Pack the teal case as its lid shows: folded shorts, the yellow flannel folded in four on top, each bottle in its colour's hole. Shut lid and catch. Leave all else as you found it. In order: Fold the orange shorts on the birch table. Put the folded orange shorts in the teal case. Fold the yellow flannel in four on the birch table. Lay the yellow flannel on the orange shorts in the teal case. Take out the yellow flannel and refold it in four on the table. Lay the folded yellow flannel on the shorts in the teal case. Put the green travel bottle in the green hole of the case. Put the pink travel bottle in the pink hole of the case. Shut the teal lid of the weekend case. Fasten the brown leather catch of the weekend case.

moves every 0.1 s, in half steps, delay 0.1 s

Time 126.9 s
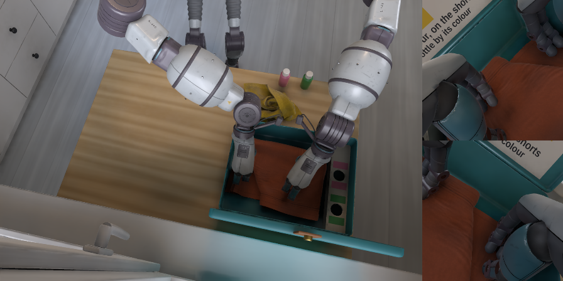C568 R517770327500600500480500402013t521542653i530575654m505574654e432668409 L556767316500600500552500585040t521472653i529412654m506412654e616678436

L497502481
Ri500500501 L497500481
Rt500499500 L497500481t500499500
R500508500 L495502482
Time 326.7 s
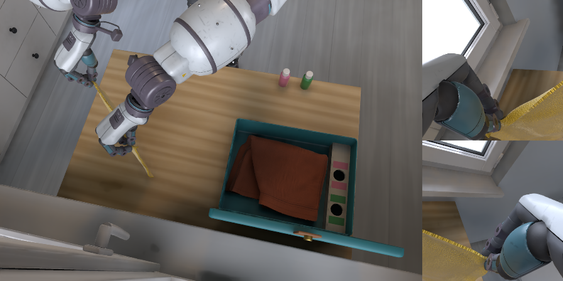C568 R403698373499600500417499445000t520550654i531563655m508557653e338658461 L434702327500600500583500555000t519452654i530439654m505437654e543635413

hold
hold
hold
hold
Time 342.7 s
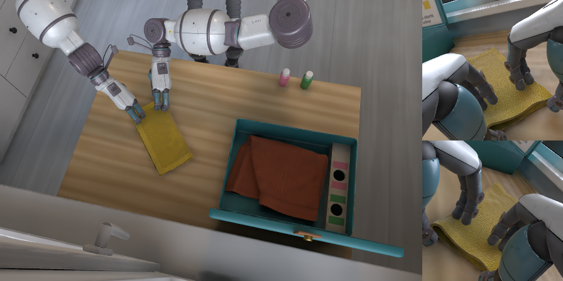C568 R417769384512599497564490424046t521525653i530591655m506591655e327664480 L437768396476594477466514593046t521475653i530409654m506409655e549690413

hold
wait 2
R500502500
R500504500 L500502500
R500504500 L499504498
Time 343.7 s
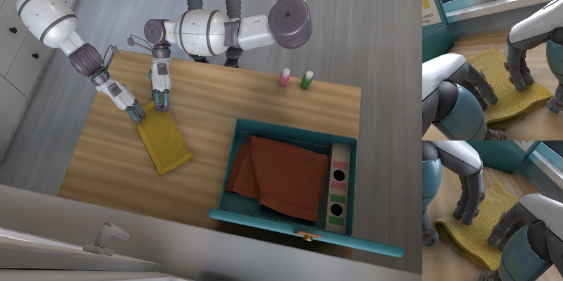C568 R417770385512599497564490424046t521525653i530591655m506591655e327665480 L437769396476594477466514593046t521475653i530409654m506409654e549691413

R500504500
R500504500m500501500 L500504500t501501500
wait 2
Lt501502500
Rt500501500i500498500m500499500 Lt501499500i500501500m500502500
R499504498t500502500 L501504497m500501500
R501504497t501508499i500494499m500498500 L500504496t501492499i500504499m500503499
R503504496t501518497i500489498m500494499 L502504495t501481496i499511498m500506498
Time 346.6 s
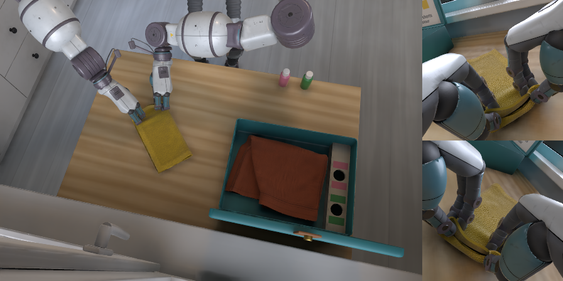C568 R420771382512599497564490424001t523551650i529573654m506572653e328665476 L438770393475594477467514593000t523447650i528426654m506431652e551691413

Rm500491496 Li501522491
Lt502476489m500507497
Lt502475489i499523491m500508497
hold
hold
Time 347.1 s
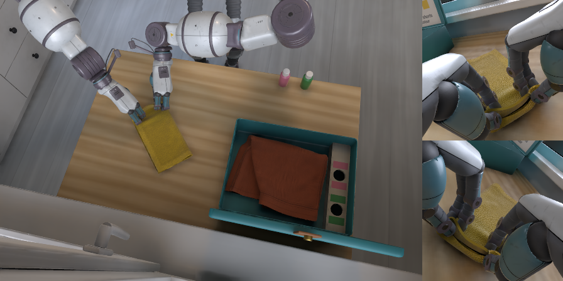C568 R419771382512599496564490424001t524551650i530572654m506571653e328665476 L438769393476594477466514593000t524447650i531428654m506431652e551691413

Rt501526489 Lt502474488m500508497
Li497522491
R499500498 L503502496
R501492497 L503494496m500509496
R502482495i499477490m501490496 L504482494t502473487
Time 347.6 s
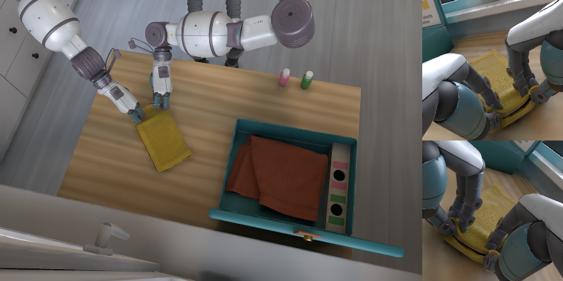C568 R419770382512599497564490424000t524551651i530573655m506571653e328665476 L438769393476594477466514593000t524447651i533430654m506432653e551691413

R502472495 L504472494
R502466495t501526488i498476490 L504466494e507478496
R503464496 L504466498e503476496
R503466496 L501466497e504476495
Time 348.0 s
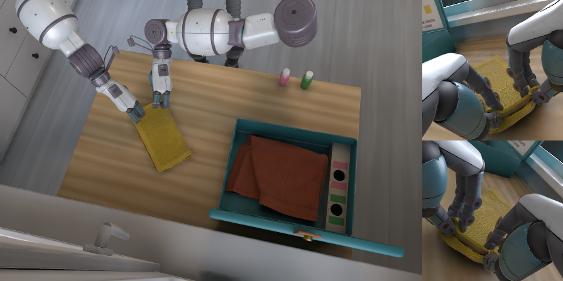C568 R420765381512599497564490424000t524551651i531573655m507570653e328664477 L439764391476594477466514593000t523447651i534431654m505433653e552688413

R503468496m500491496 L503468496e505480497
R502474495 L503474496e505484497
R501480497 L501480497
R500492500t502527488 L500490500
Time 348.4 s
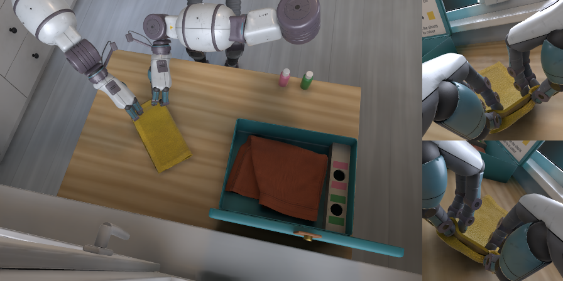C568 R420759380512599497564490424000t524551651i530573655m506570653e327662478 L439758391476594477466514593000t523447651i534431654m505433653e553684412

hold
hold
hold
R504490494i499475490m500490496 L504490494
R508476485 L509478486
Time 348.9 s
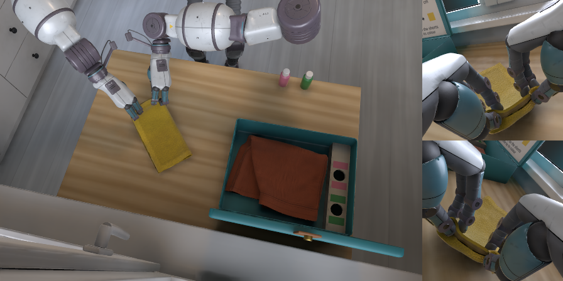C568 R420758380512599497564490424000t524551651i529573655m506570654e327662479 L439757391476594477466514593000t523447651i534431654m505433653e554683412

R513460477500502500500 L513462477e521472498
R517452471t504528487 L518452473e526464498
R518446469i504475490 L520446469e529460499
R518446469 L520446469e531462500
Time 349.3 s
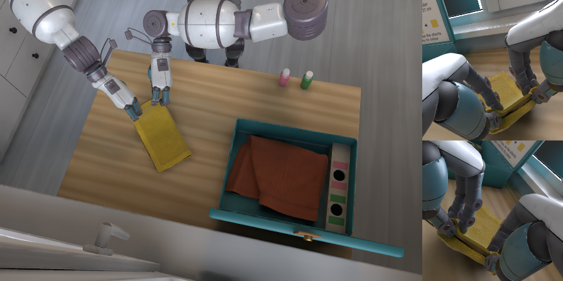C568 R423750375512599497564490424000t522551651i525573655m505569654e328659476 L442748386476594477466514593000t523447651i534431654m505433653e557678412

R518444469m501490495 L520446469500502500500e532464501
R518446469500502500500t501529487 L519444468e530464502
R520446469 L519446468e526466502
R518446470 L519446468e526466502
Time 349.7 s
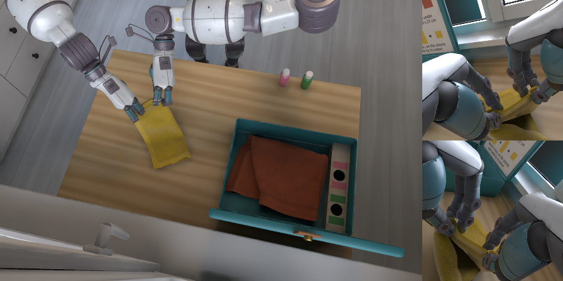C568 R427739368512599497563490423000t525550652i533572655m505569654e331655472 L446738380476594478467514593000t523447651i534431654m505433653e563671412

R517446471e514476479 L518446470e524466503
R517444471498502501500e515472481 L518444470500502500500e525466505
R516444474500504500500e513474482 L518442469500504500500e528466506
R516444474500506500500e513478482 L516446469500506500500e530468507
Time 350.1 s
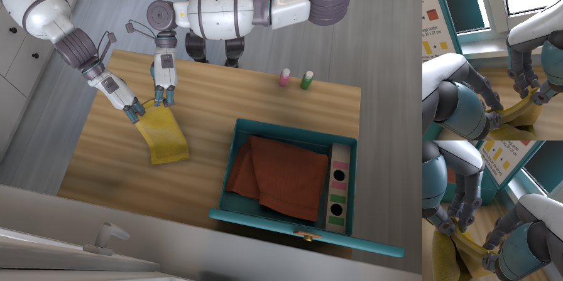C568 R430729363512599496563490423000t525551652i534572655m505569654e334651468 L449728374476594478467514594000t523447651i534431654m505433653e568664413

R513444473500506500500i495475489e514476484 L516444469498506501500e529466508
R512444471498506501500 L516444469498506501500e524470508
R513446473500504500500 L517444471500506500500e527470509
R513442473500504500500 L517444471e527470509
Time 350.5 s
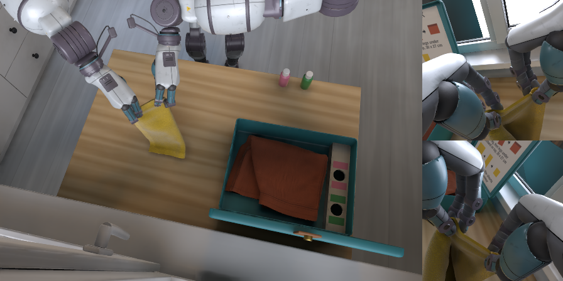C568 R434716357511599496559490420000t521551651i524572655m505568653e336646464 L452715367474594478472514595000t523447651i534430654m505433653e573657414

R513444473500506500500 L520444469500504500500e525470510
R516446474498506501500 L520446469500506500500e523470510
R518448473498506501500 L525446469500506500500
R522450473500508500500 L528448467500506500500
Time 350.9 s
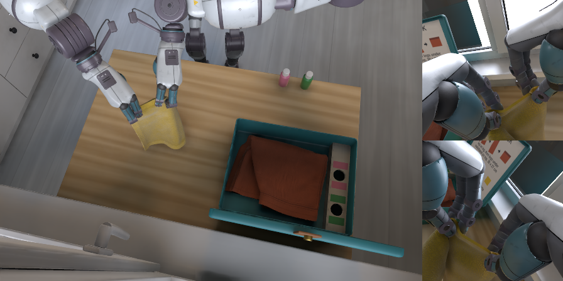C568 R437705352511599495557490418000t522551651i525573655m505568653e340641461 L456704361474594480476514596000t523447651i534431654m505433653e578651416

R527454473500510500500 L531454468500508500500
R529454474500510500500 L535456467500510500500
R534456474500510500500 L539456466500512500500e540484517
R536458475500512500500e534466474 L541458466500512500500e540482522
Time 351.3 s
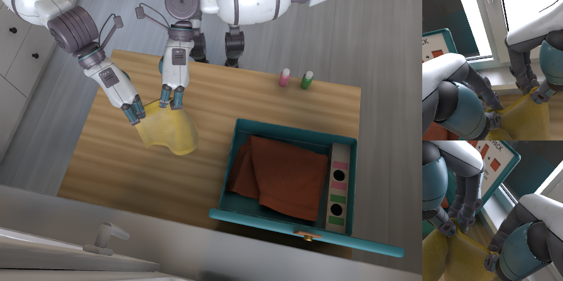C568 R441697347511599495552490415000t522551651i525572655m505568653e345636456 L461695355473594481480514597000t524447651i534431654m505433652e584648419

R538462474498512501500 L543462466500510500500e541488519
R540458473498510501500 L545460466498510501500e541486519
R542470476500510500500 L549468468500510500500
R544466475500510500500 L550468465500510500500
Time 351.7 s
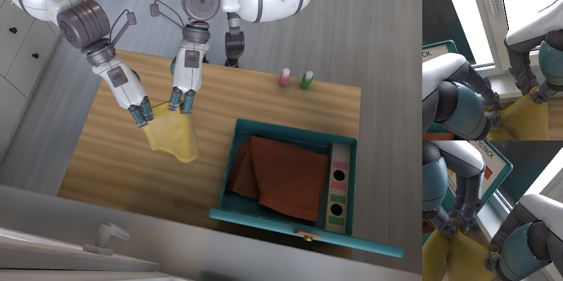C568 R450688341510599494545490411000t521551651i525572655m505568653e352629451 L470687348471594483489514598000t524446651i534431654m505433652e592645422

R544470475498510501500 L550470465500510500500
R544474477498510501500e541470475 L551474467500510500500
R537478481500510500500 L544478475500508500500
R528482488 L533484481501506502500
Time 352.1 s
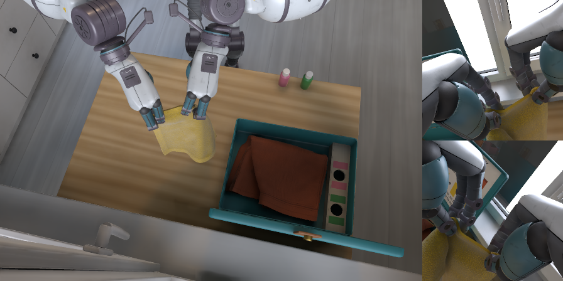C568 R459682336510599493538490408000t521551651i525572655m505569653e360624445 L480680341470594486496514599000t524446651i534431654m505434652e599644426

R513494495500504500500 L518494491
R501498497
L500502500
hold
